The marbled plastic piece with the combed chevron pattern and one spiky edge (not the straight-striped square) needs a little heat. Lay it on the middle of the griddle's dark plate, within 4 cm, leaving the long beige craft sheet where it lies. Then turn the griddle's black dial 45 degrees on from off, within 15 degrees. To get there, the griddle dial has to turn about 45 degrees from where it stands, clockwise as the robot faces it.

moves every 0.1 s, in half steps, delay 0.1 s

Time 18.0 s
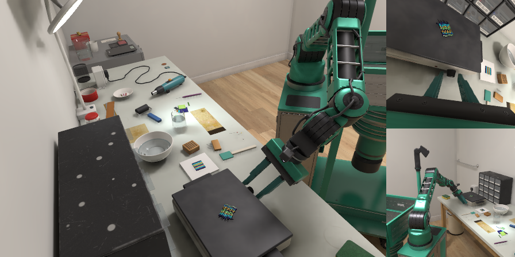C535 R530661391441580504455463581045e613558465

hold
hold
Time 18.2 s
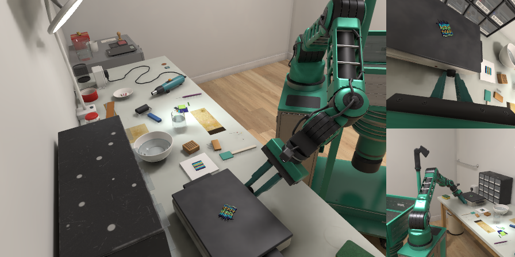C535 R530661391441580504455463581026e613558465

hold
hold
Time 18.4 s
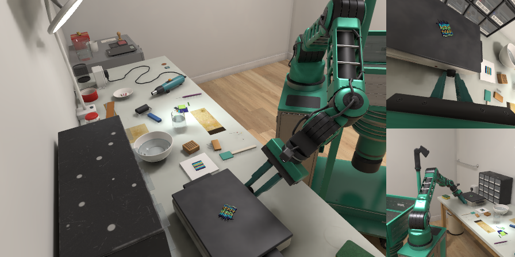C535 R530661391441580504455463581026e613558465

hold
R500500498489500493500
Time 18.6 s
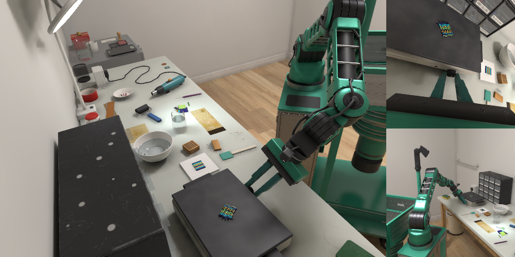C535 R530661391441580504455463581026e613558465

R500500498477500486500
R500500498469500482500
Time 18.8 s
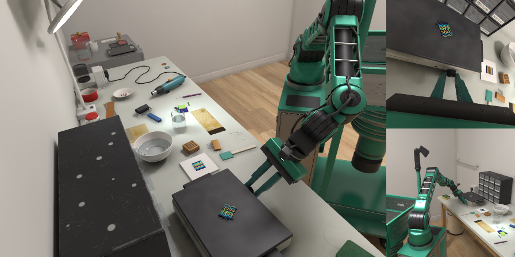C535 R530661391444583497453472584026e609553469

R501500496467500482500
R501500496469500482500
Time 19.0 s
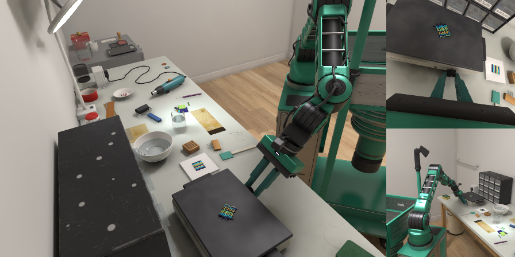C535 R530661391450585487452485586026e602547475

R501500496469500482500
R501500496469500482500
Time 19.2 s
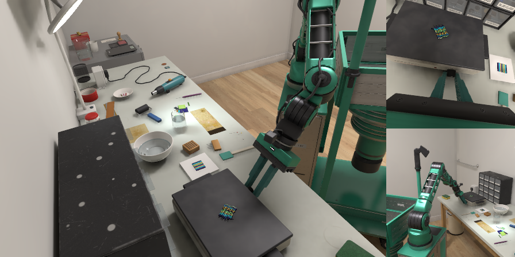C535 R530661391455587477451498587026e597542481

R501500496469498482500
R501500496469498482500
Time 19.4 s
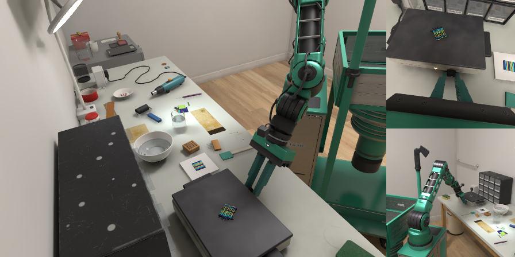C535 R530661390461586467451511587026e592539487

R501500496469500482500
R501500496469500482500
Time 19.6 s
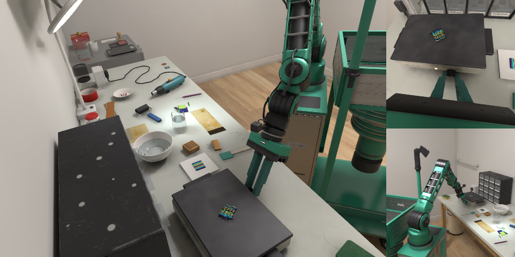C535 R530661390467584457452524584026e587536492

R501498496471500483500
R500498498482500489500
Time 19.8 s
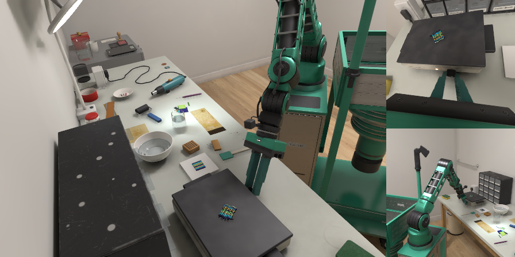C535 R530661390472581448454536581026e582535496

hold
hold
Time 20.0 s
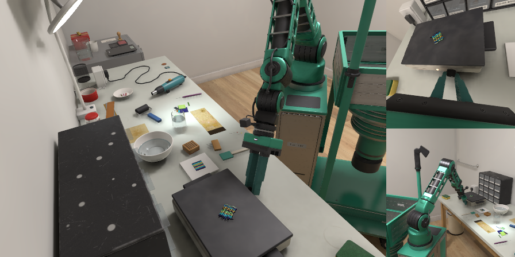C535 R530661390473580446455539580026e581535497

R500500498500500500516
hold
hold
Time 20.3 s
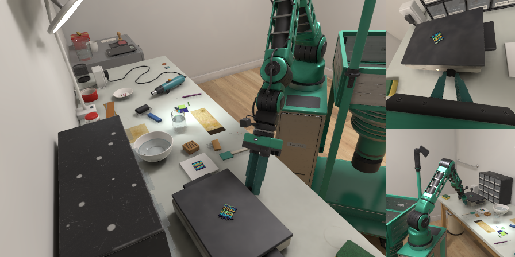C535 R530661390473580446455539580026e581535497

hold
hold
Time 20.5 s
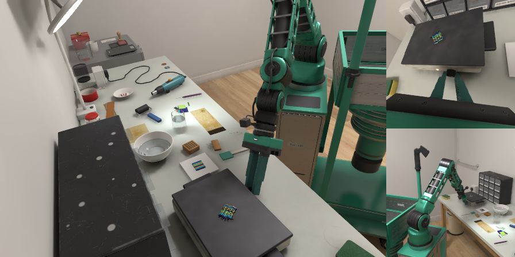C535 R530661390473580446455539580043e581535497

hold
R504496501
R508482510
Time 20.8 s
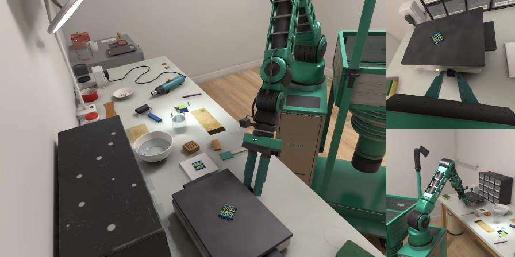C535 R530661390473580446455539580042e580535497

R513466522
R519450533
